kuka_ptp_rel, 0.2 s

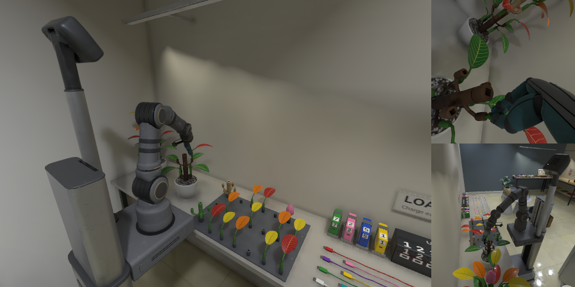R joints -9 5 16 116 13 21 -47, 466 201 265, 24 -17 -96, 58 81 0, 1, tips 13 30 104, 20 41 105, 6 47 106. Torso joints 582. Base. Camera -299 -597 715, 74 59 -34, 62 -78 -2

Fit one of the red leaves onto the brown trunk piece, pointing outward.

PTP_REL {A1 0.04, A2 0.61, A3 0.07, A4 0.33, A5 0.17, A6 -0.91, A7 -0.33}
GRIP(0.0)
